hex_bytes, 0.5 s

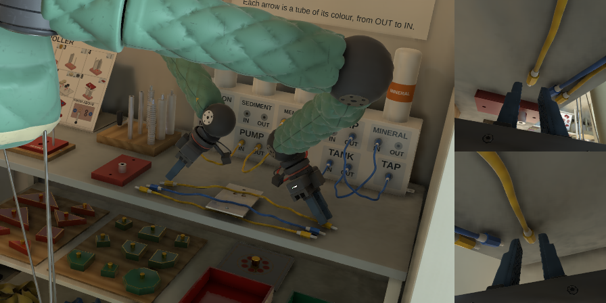R 307 667 1299, 56 77 -33, 51 0 86, 23. L -87 653 1455, -53 83 15, -28 0 -96, 23. Base. Camera 1535, 3 37 93, 100 -9 0

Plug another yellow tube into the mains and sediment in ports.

84380A8598097FE7FDC9589580A8D78028167FECA5800800800
